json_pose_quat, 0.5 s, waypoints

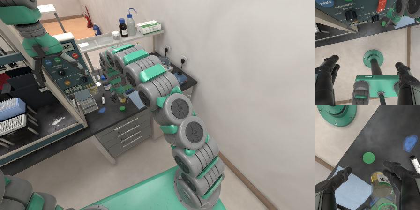R 699 -16 97, 0 0 -100, 58 81 -1, 72, tips 0 -45 146, 12 44 147, -12 44 147. L 512 150 482, 0 0 -100, -6 -100 0, 126, tips 0 75 145, 12 -74 147, -12 -74 147. Camera 22 -29 768, 61 -25 -76, -37 -93 0
{"right": {"position": [0.699, -0.016, 0.097], "rotation": [0.002, -0.305, -0.952, 0.002], "gripper": 0.072, "thumb": [0.000, -0.045, 0.146], "index": [0.012, 0.044, 0.147], "middle": [-0.012, 0.044, 0.147]}, "left": {"position": [0.512, 0.150, 0.482], "rotation": [0.000, -1.000, 0.029, 0.000], "gripper": 0.126, "thumb": [0.000, 0.075, 0.145], "index": [0.012, -0.074, 0.147], "middle": [-0.012, -0.074, 0.147]}}

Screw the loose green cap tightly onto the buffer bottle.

{"right": {"position": [0.698, -0.015, 0.087], "rotation": [0.002, -0.284, -0.959, 0.002]}}
